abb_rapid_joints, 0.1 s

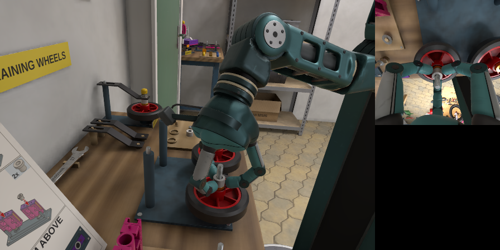R joints 14 -6 113 23 -74 145, 397 -38 58, 0 0 -100, -93 -36 0, 21, tips 0 -20 136, 16 9 136, -16 9 136. Torso joints 815. Base. Camera 615 217 329, -46 -78 -43, -87 49 4
MoveAbsJ [14.1,-6.1,112.8,22.8,-73.7,144.6], vmax, fine, tool0;
g_MoveTo 21.2;
Set_thumb [0.0,-19.6,135.5];
Set_index [15.8,9.1,135.9];
Set_middle [-16.3,9.4,135.8];
Set_torso [814.6];
Set_base [0.0,0.0,0.0];

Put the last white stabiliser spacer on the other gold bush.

g_MoveTo 28.9;
Set_thumb [0.0,-21.8,135.5];
Set_index [20.2,11.8,135.9];
Set_middle [-19.6,11.0,135.8];
Set_base [0.2,0.0,0.0];
